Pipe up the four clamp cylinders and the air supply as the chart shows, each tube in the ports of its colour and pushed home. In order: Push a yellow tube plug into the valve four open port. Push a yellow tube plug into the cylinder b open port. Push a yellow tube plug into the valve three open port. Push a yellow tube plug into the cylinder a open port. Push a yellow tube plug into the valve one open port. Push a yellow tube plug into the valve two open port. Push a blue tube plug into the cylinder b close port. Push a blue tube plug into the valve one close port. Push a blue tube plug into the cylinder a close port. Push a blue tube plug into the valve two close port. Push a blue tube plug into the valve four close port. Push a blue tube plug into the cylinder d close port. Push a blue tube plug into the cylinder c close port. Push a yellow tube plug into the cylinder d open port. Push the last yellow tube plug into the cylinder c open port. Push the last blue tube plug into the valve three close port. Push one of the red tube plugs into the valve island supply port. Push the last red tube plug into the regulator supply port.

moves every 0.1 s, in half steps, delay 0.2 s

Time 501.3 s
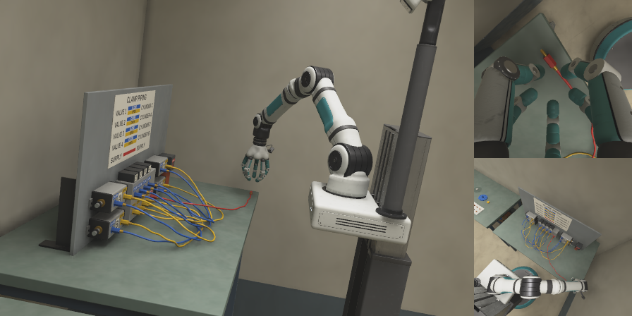C511 R539625787500600505491505400045t500470646i528490647m518525647r482524647l471491647e575509705

hold
hold
hold
R499498496
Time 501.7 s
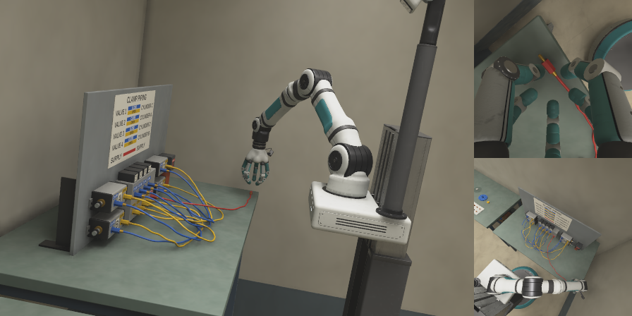C511 R539626787501600505491505401045t500470646i528490647m518525647r482524647l471491647e575509706

hold
R501496496
hold
hold
Rt500496500i497501500m498497500r502497500l504501500
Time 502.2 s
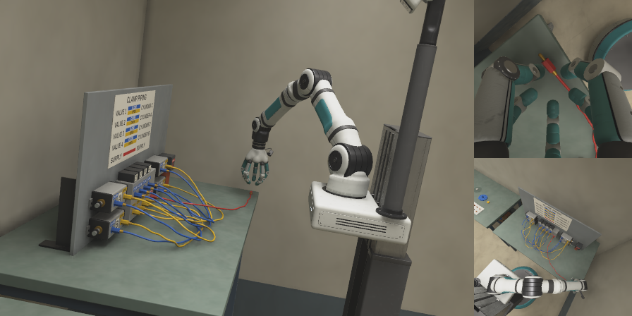C511 R539626786501600505491505401045t500470646i528490647m518525647r482524647l471491647e575509705

Ri495502500m497495500r503495500l506502500
Rr503496500
Rm498497500l503501500
hold
hold
